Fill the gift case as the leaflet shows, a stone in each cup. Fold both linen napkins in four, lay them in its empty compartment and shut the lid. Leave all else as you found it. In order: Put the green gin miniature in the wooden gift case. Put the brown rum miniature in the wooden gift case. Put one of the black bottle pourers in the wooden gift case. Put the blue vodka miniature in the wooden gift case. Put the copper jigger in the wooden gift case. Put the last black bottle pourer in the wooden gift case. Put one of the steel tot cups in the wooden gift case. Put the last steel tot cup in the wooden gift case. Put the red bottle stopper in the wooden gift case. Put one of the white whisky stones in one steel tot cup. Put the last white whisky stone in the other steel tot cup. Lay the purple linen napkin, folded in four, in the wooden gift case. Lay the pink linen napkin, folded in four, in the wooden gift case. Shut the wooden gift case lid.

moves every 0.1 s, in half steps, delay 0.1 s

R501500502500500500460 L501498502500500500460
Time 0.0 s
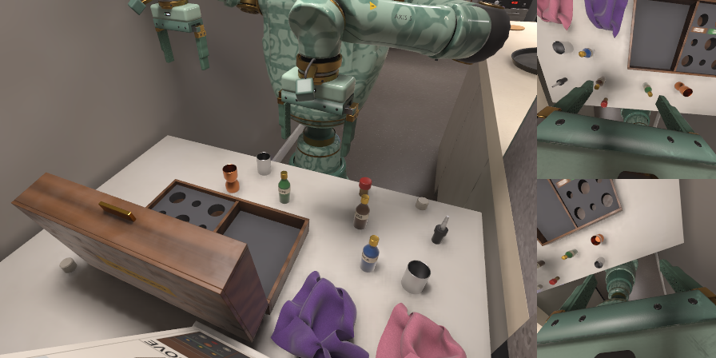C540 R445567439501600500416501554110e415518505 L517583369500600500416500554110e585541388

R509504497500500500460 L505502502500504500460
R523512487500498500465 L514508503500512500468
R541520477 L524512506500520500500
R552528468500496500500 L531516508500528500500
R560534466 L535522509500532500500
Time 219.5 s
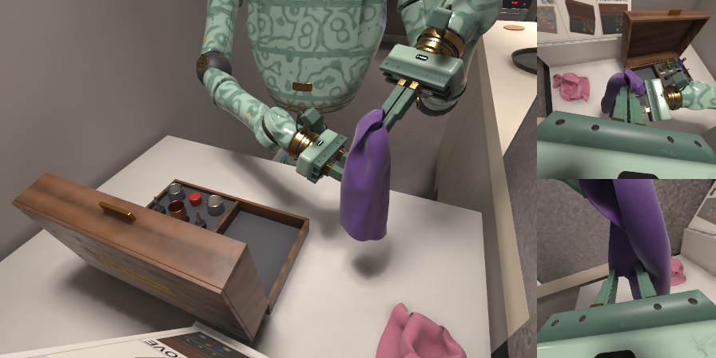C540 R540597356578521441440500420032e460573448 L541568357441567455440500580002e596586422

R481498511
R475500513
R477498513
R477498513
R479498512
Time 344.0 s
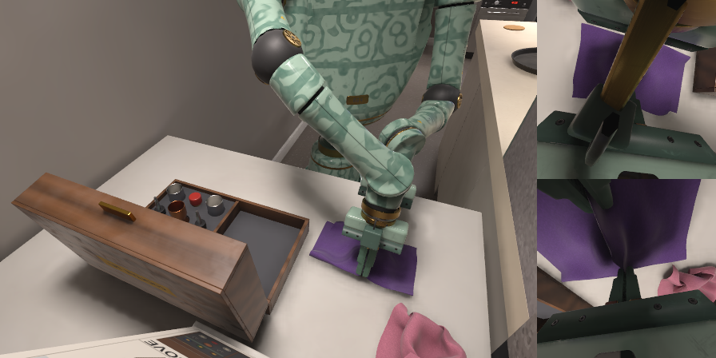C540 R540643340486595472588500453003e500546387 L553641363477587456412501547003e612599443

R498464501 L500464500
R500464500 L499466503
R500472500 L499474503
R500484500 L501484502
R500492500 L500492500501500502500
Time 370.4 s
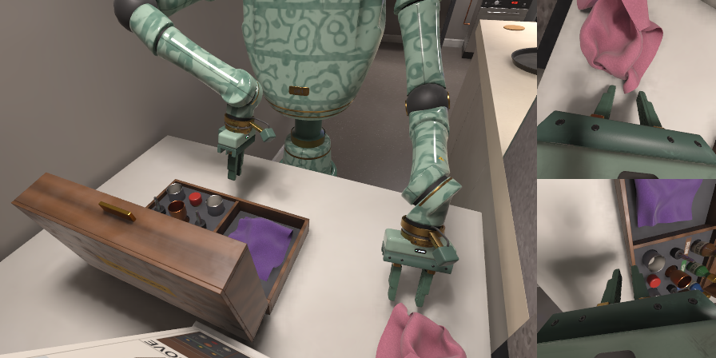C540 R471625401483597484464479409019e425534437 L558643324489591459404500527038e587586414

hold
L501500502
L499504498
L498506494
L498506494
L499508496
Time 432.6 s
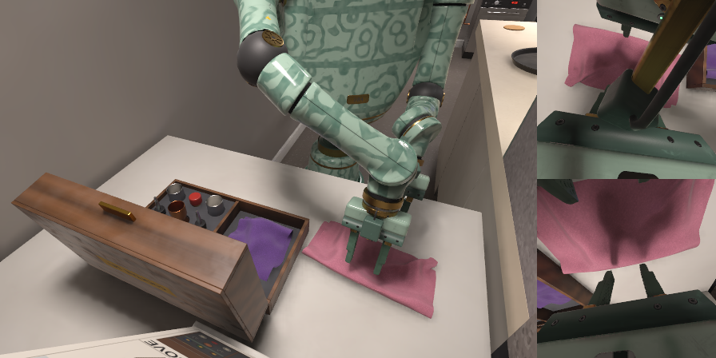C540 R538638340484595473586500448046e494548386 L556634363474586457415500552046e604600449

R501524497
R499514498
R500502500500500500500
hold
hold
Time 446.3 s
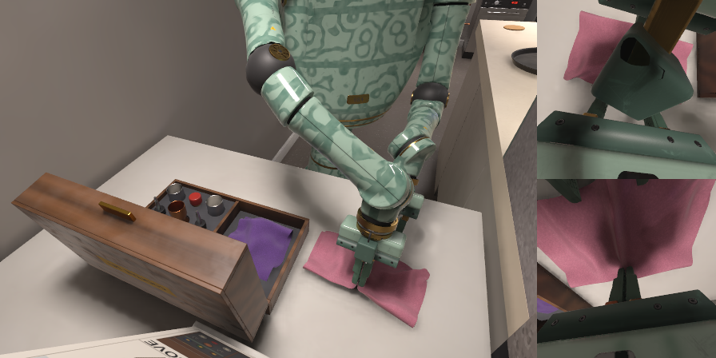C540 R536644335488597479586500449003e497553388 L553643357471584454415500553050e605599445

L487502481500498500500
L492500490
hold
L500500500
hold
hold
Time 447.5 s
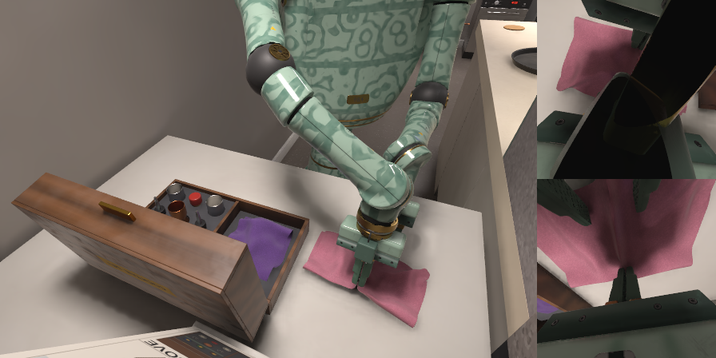C540 R536644335488597479586500449003e497553388 L551645353471584454415500553050e602597441

L501512502
L501510502
L501510502
L500512500
L500498500
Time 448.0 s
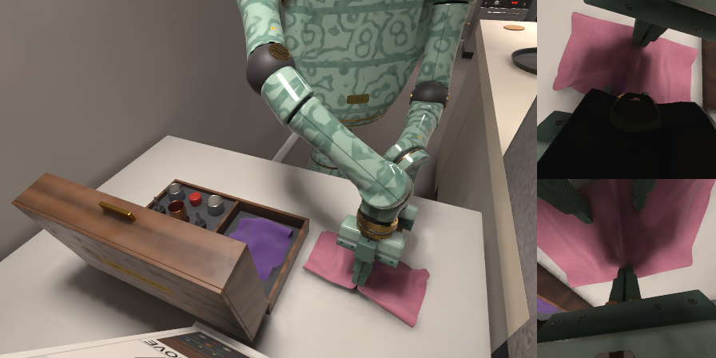C540 R536643335488597479586500449003e497553388 L550647353471584453415500553050e602597441

L501498502
hold
hold
hold
L500500500
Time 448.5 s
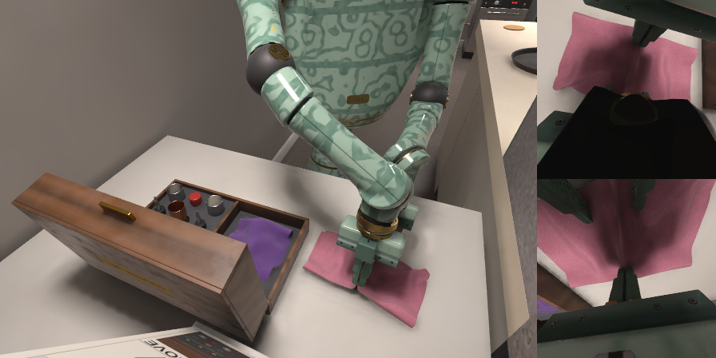C540 R536644335488597479586500449003e497553388 L551647353472584454415500553050e602597441

hold
L500502500
L501504502500502500500
L501506502
L500508500
hold
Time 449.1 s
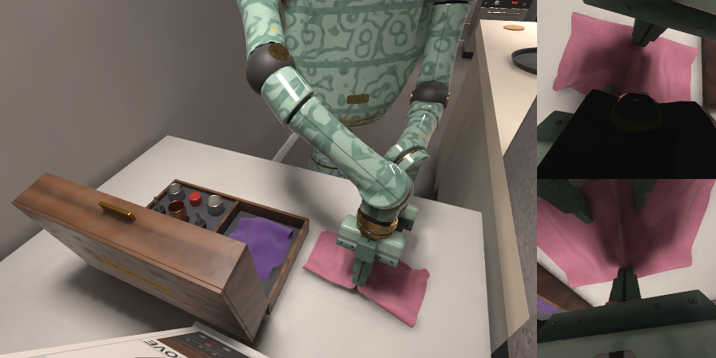C540 R536644335488597479586500449003e497553388 L550647353471584453415500553050e602597441

L501506502503500501494
hold
L500506500500500500492
hold
L499506503502500499495
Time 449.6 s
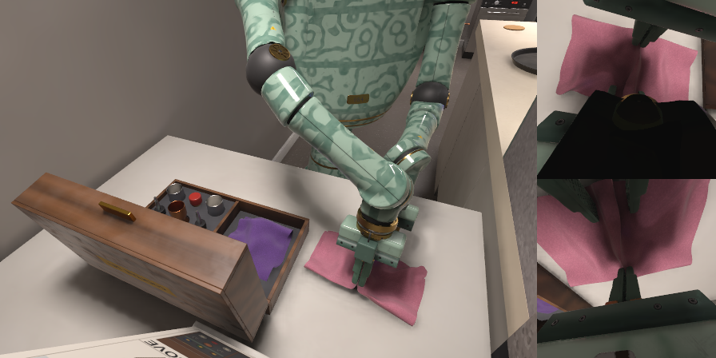C540 R536644335488597479586500449003e497553388 L551647353471583453415500553036e602597441

hold
L501506502503500501494
hold
L501506502500500500497
L501506502500500500490
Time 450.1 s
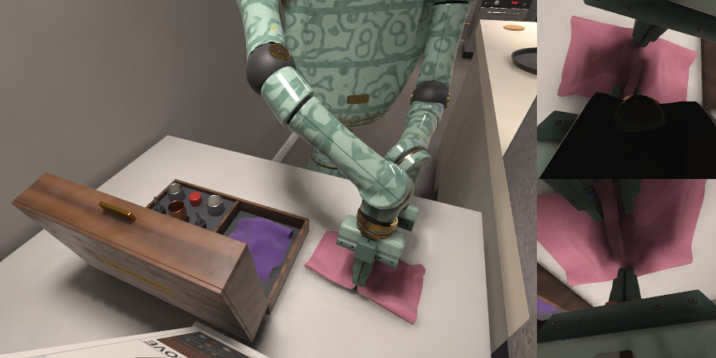C540 R536644335488597479586500449003e497553388 L551647353471584454415500553023e602597441

L499506503502500499496
hold
L501506502502500499494
hold
hold
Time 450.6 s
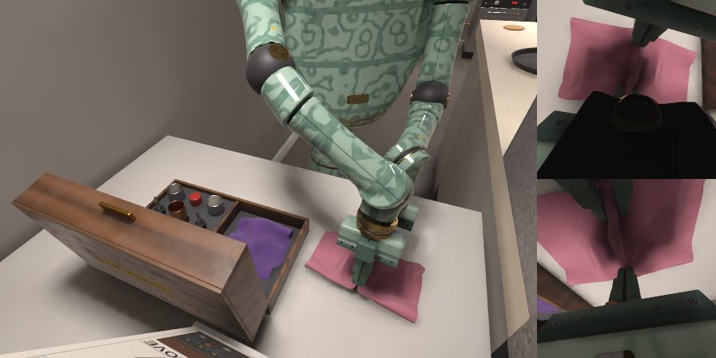C540 R536644335488597479586500449003e497553388 L551647353471584454415500553015e602597441

hold
L501508502500500500494
hold
L501506502
hold
L500506500502500499494
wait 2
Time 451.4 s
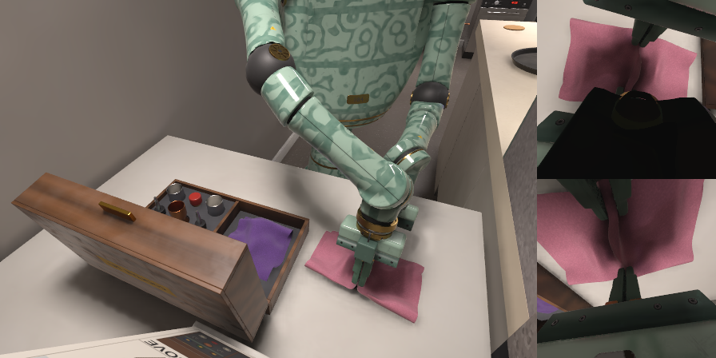C540 R536644335488597479586500449003e497553388 L550647353471583453415500553012e603597441

hold
L501508502
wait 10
L501500502
L501494502
L500488500502498499500
L500484500
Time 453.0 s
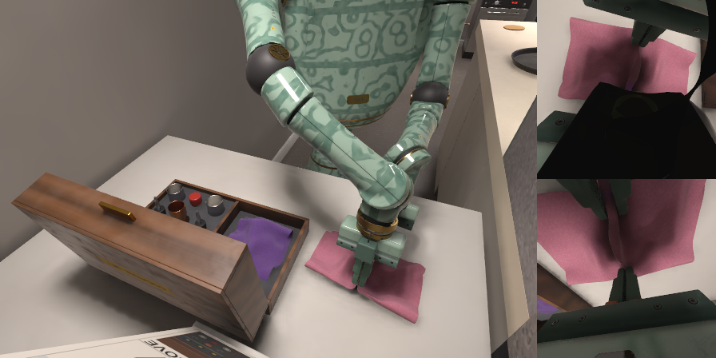C540 R536644335488597479586500449003e497553388 L551646353471584454415500553012e602597441

L500484500
L500486500
hold
L498496501
hold
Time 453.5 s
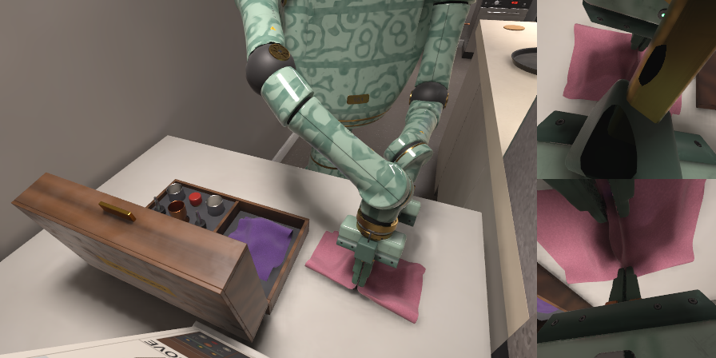C540 R536644335488597479586500449003e497553388 L551643353471584454415500553012e602597441

hold
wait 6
L501500502500500500516
hold
hold
L500498500500502500500
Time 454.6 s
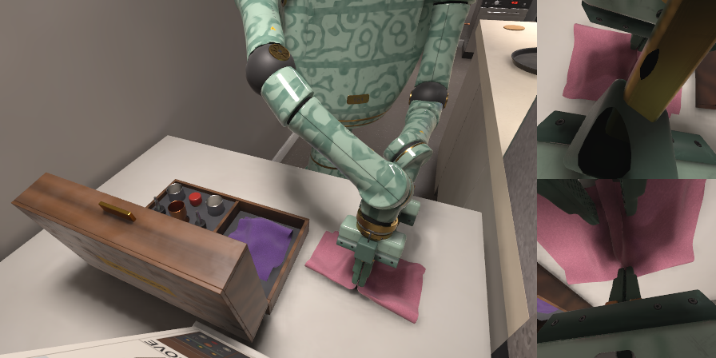C540 R536644335488597479586500449003e497553388 L550643353471584454415500553028e602597441

L500500500
L500504500
L501508502
L501510502
L499512503
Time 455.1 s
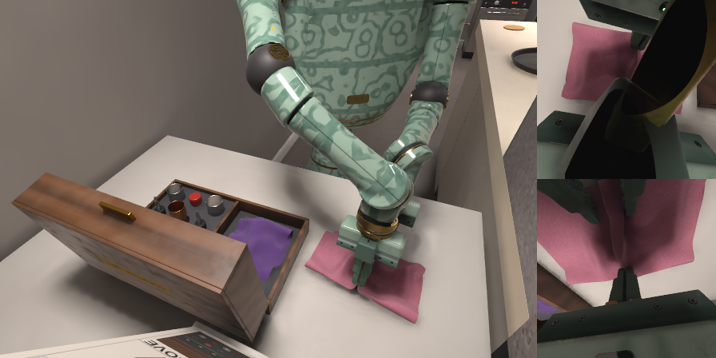C540 R536644335488597479586500449003e497553388 L550644353471584454415500553028e602597441

L499510503
L499506503
L500502500
hold
hold
L501500502500500500493
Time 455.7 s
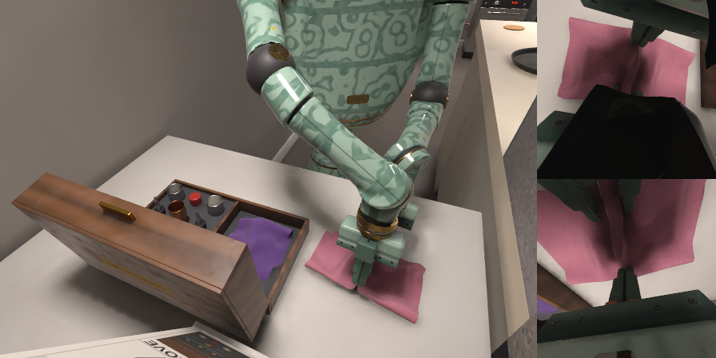C540 R536644335488597479586500449003e497553388 L550646354471584454416500553028e602597441

hold
L500498500500500500492
hold
hold
L501500502500500500492
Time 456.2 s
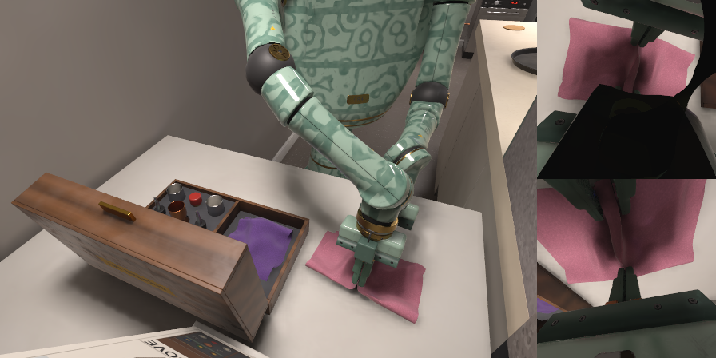C540 R536644335488597479586500449003e497553388 L550646353471584454416500553020e602597441

hold
hold
L500500500500500500494
hold
L498500501500500500496
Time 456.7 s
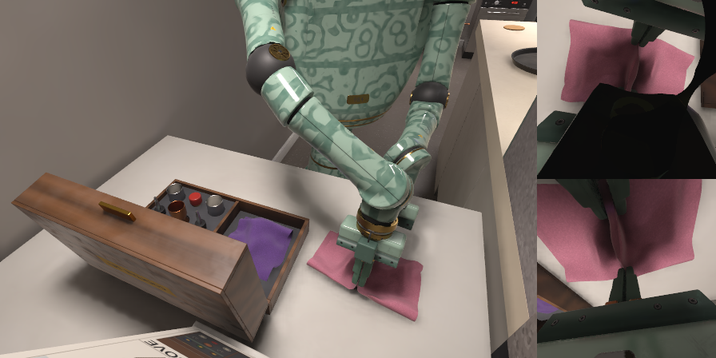C540 R536644335488597479586500449003e497553388 L550646354471584454416500553011e602597441

hold
hold
hold
L500500500500500500496
hold
hold
hold
L501500502500500500497
hold
hold
L500500500
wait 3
R500496500 L500494500
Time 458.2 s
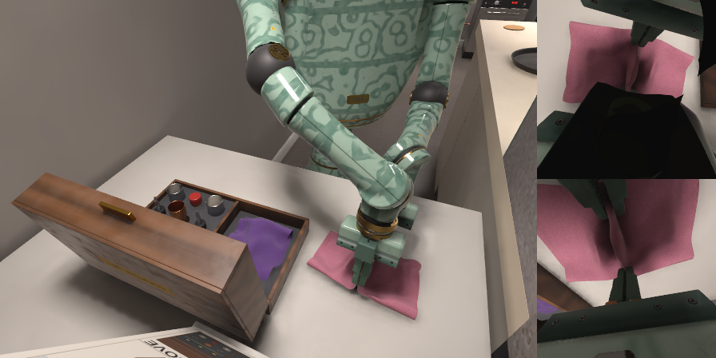C540 R536644335488597479586500449003e497553388 L550646354471584454415500553008e602597441

R500492500 L500488500
R500490500 L500482500498498501500
R499488503 L501476502
R499482503 L501476502
R498480501 L499476503
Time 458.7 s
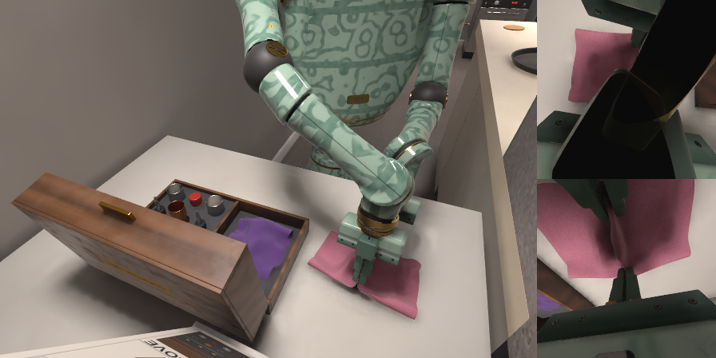C540 R536641335488597479586500449003e496552388 L551642354471584453415500553007e602597442

R500480500 L499476503
R501478502 L501476502
R501478502 L501478502
R498484501 L501482502
R498488501 L500486500
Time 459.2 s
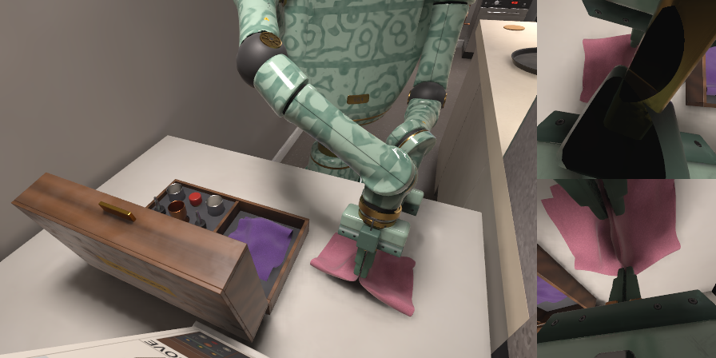C540 R536636335488597479586500449003e494548386 L551636354471584453415500553007e601597442

R500490500 L500490500
hold
hold
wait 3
L501498502499500498531
hold
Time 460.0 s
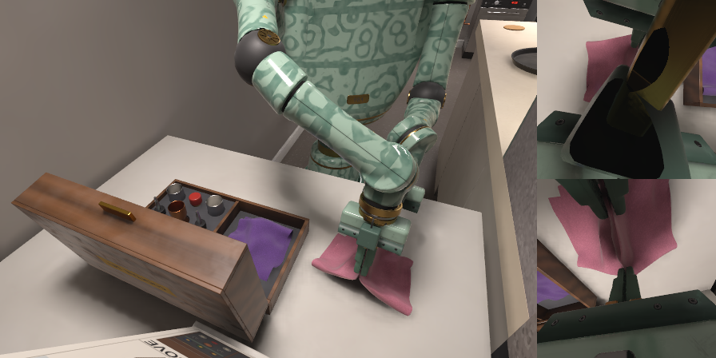C540 R536634335488597479586500449003e493547386 L551634354471584454415500553007e601597442

hold
L498500501
L497504499
L497508499
L498510501
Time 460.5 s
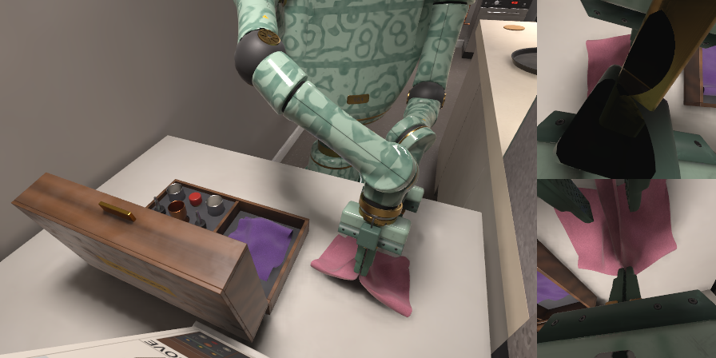C540 R536634335488597479586500449003e493547386 L550635354472584453415501553038e601597442

L500512500
L499512498
L497508499
L498504501
hold
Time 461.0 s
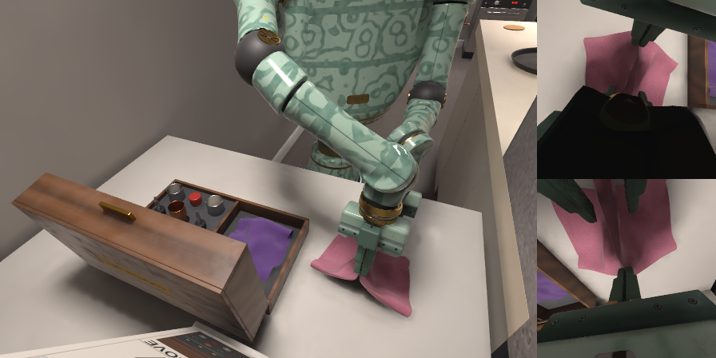C540 R536634335488597479586500449003e493547386 L550638353472584453415501553038e601597442

hold
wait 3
L499506498501502502500
L499512496
L499516496
L496518495
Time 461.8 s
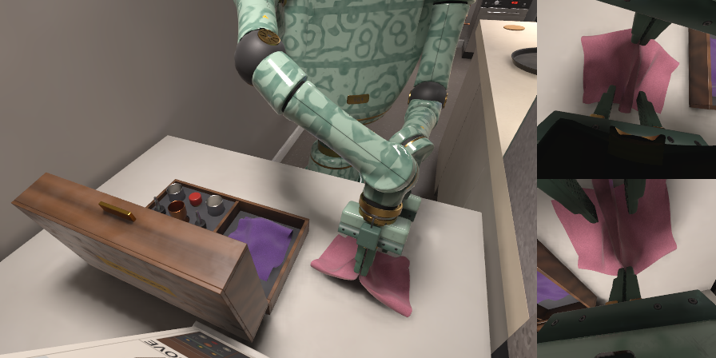C540 R536634335488597479586500449003e493547386 L550640353471584454415500553038e601597441

L496516495
L496516495
L499516496
L499512496
L499506498
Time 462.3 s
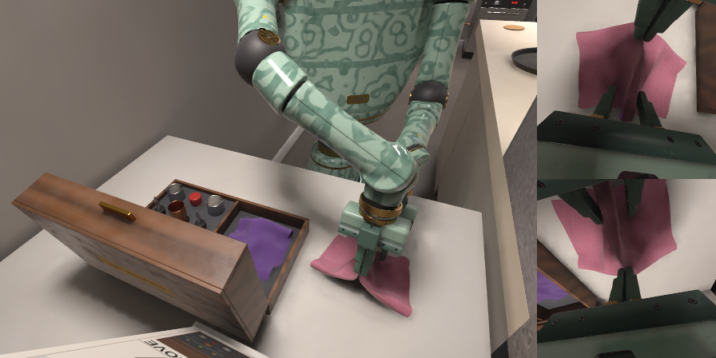C540 R536634335488597479586500449003e493547386 L549645351471584454415500553038e601596439

L500502500
hold
L500500500500500500492
hold
hold
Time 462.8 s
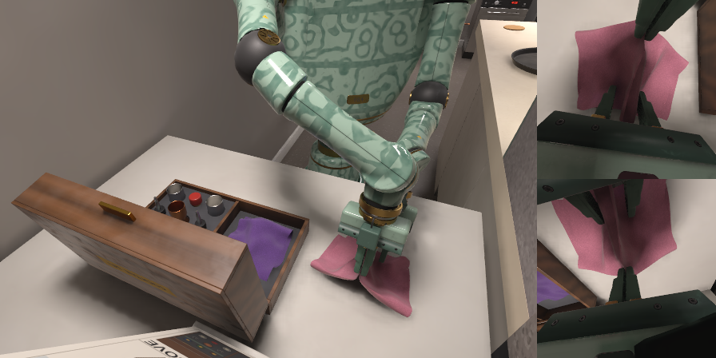C540 R536634335488597479586500449003e493547386 L549646351471584454416500554030e601596439

L501498502
L501498502500500500488
hold
L500500500500500500491
L500500500500500500491
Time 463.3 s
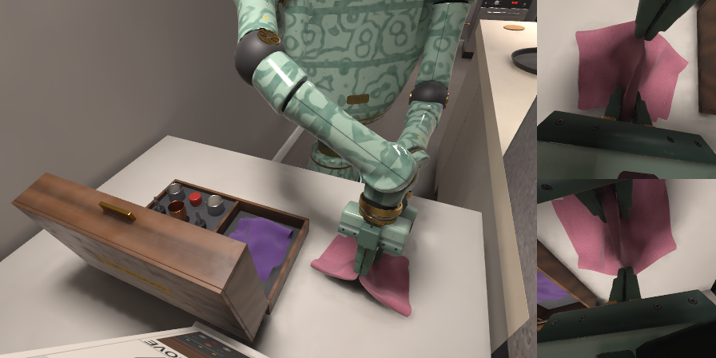C540 R536634335488597479586500449003e493547386 L549645351471584454416500554009e601596439

L500498500500500500495
hold
hold
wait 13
R500494500 L501492502
R501486502 L501484502
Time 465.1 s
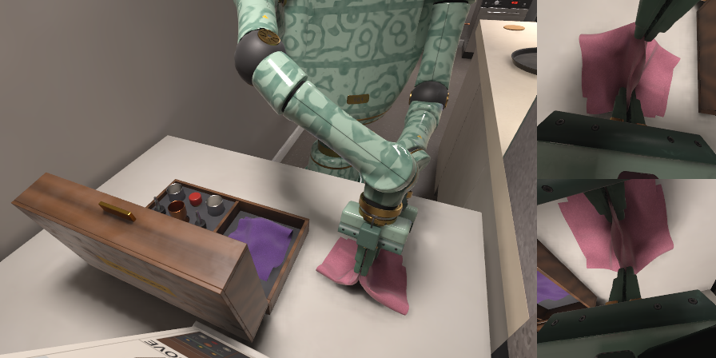C540 R536634335488597479586500449003e493547386 L549645351471584454416500554004e601596439

R501480502 L501476502
R499478503501500502500 L499468503
R498476501 L499464503
R500474500 L501466502500498500500
R501472502500502500500 L501466502
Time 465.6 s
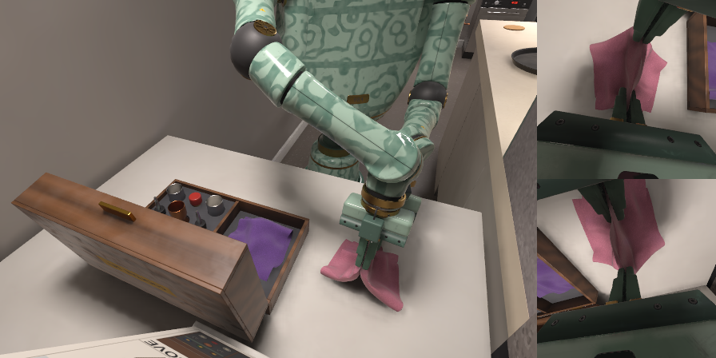C540 R536629335487597479586500449003e492543385 L549637352471584454415500553004e600596439

R499468503 L501466502
R498468501 L500464500e509496488
R500466500 L500464500e517494483
R500466500 L501466502e510496486
R501466502 L500464500
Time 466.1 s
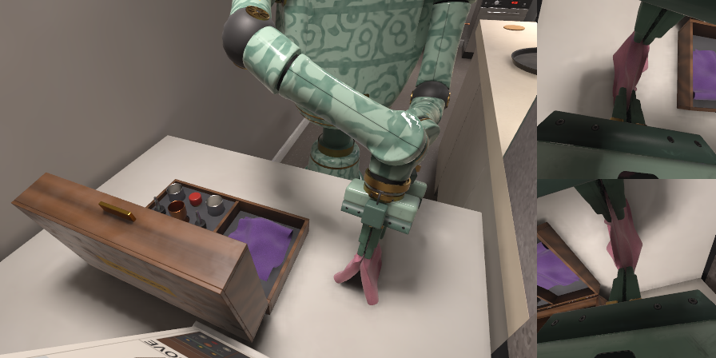C540 R536620335487597479585500448003e489538384 L549628352471584454415500553004e601595438

R499466503 L498466501
R500466500 L499466503
R500466500 L501464502
R501466502 L503466501
R500466500 L500464500
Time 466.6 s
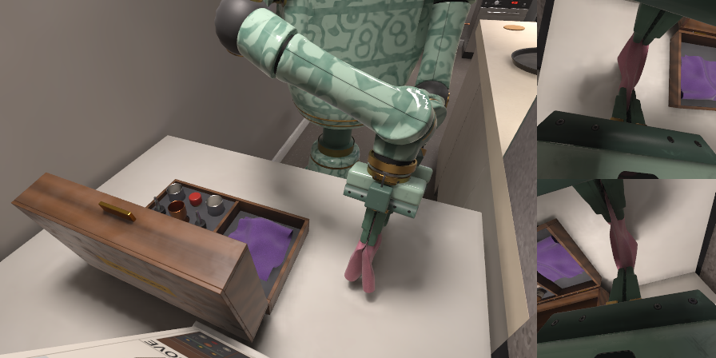C540 R536611335487597479585500448003e487532383 L549619352471584454415500553004e600594437

R498468501 L498466501
R498470501 L500470500e498492490
R499476503 L503474501e506494487
R501480502 L501480502e510494486
R501486502 L501486502e509496488
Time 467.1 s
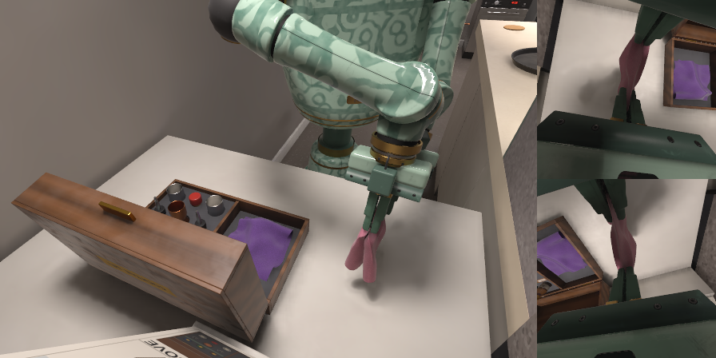C540 R536603335487597479585500448003e486526383 L549611352471584454415500553004e599593434

R500492500 Le506496494
R500498500
L500498500
hold
hold
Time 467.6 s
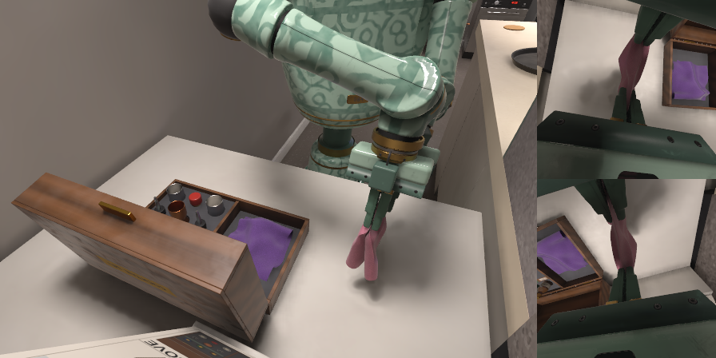C540 R536602335487597479585500448003e486525383 L549609352471584454415500553004e600592433

hold
hold
hold
hold
hold
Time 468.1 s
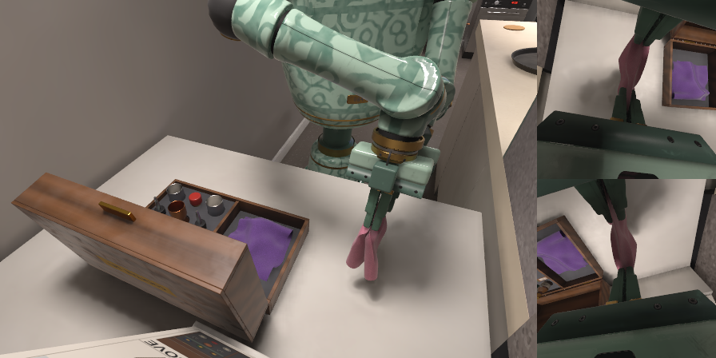C540 R536602335487597479585500448003e486525383 L549609352471584454415500553004e600592433

hold
hold
B501499495
B502498483
L498500501 B503496468
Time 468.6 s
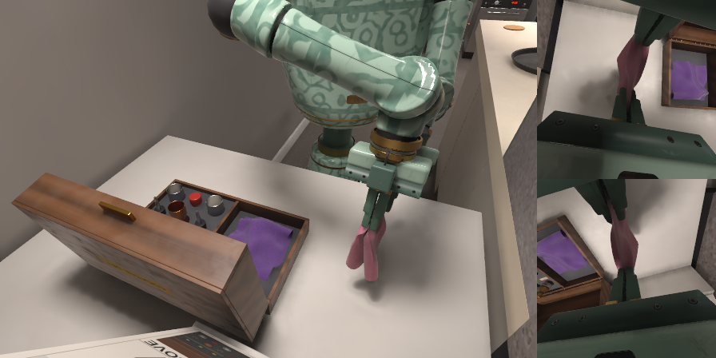C540 R534602335487597480585500447003e485525384 L548609351470584454416500554004e600592432

B504493455
B505492444
B506491436
B507490430
B507490429
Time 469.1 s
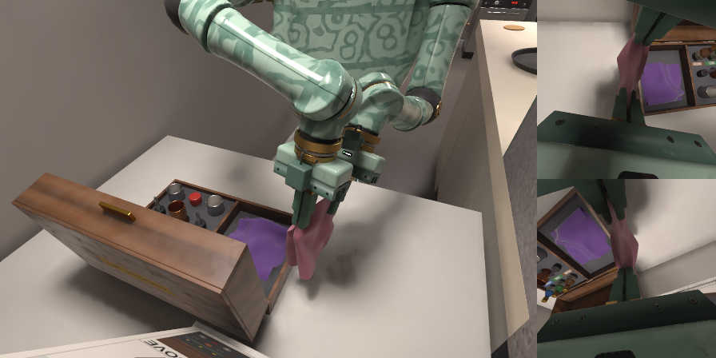C540 R502602338483597483573500431003e466525394 L519609352462584461428500569004e587592422

B507490431
B506491438
B505492446
B504494459
B503496473
